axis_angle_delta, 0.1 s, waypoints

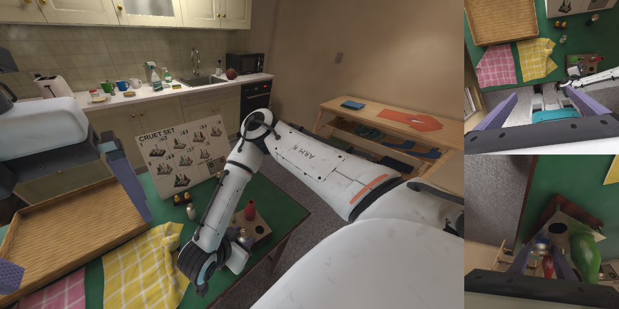R 324 -232 66, 19 -66 -73, 96 27 0, 50. L 325 48 397, 0 0 -100, 0 -100 0, 128. Base. Head -35 37. Camera 141 -50 605, 65 -46 -60, -58 -81 0

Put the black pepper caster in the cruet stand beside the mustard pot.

right position: 0.0 0.0 0.4; rotation: 0.76 -0.64 0.08 0.3
left position: 0.0 0.0 0.0
base: 0.0 0.0 0.0
